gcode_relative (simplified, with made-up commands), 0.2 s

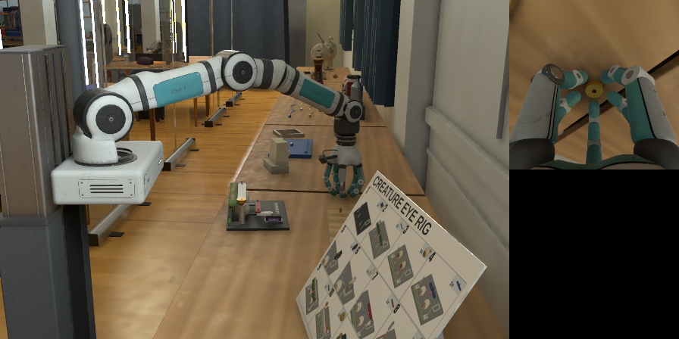R 694 363 21, 0 0 -100, 27 96 0, 42, tips 0 -29 146, 27 -9 147, 17 23 147, -17 23 147, -28 -9 147. Base. Camera 401 -1312 551, 1 96 -26, 100 -1 0

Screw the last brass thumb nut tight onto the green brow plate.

G91 G1 X0.3 Y0.0 Z-2.8 A0.0 B0.0 C0.0 S41.7
